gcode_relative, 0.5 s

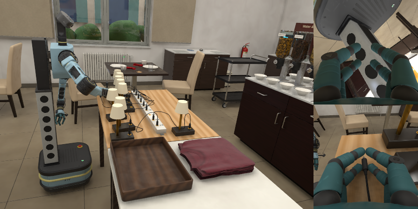R 372 -44 837, 15 93 -33, 99 -16 0, 0, tips 19 -8 131, 19 7 130, -19 11 132, -19 -15 132. L -26 223 473, -10 -77 -63, 66 -53 53, 17, tips 19 17 131, 19 -17 131, -19 -16 131, -19 17 131. Base. Camera 17 -1896 1465, 38 85 -36, 92 -39 7

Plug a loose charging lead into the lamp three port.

T1 G91 G1 X-0.4 Y0.4 Z11.9 A0.0 B0.0 C0.0 S3.2
T1 M100 (middle) 0.0 -2.7 -1.1
T1 M100 (ring) 0.0 1.7 -0.1
T2 G91 G1 X0.0 Y0.0 Z0.0 A0.0 B0.0 C0.0 S17.6
